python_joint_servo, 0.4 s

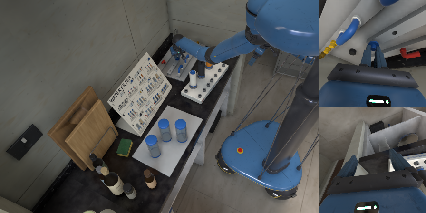R joints -26 -17 126 0 -92 0, 355 -82 868, 27 13 -95, -43 90 0, 94. L joints 10 35 49 10 -64 -25, 708 296 821, 38 -8 -92, 20 98 -1, 15. Torso joints 706. Base. Camera -513 856 1988, 59 -17 -79, -44 -89 -13
right.servo_j([-0.453, -0.304, 2.208, -0.002, -1.600, 0.003])
right.gripper.move(0.094)
left.servo_j([0.180, 0.613, 0.863, 0.169, -1.111, -0.430])
left.gripper.move(0.015)
torso.move(0.706)
base.move(0.000, 0.000, 0.000)

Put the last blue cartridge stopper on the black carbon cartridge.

right.servo_j([-0.451, -0.310, 2.213, -0.001, -1.597, 0.001])
left.servo_j([0.197, 0.624, 0.856, 0.224, -1.139, -0.609])
left.gripper.move(0.000)
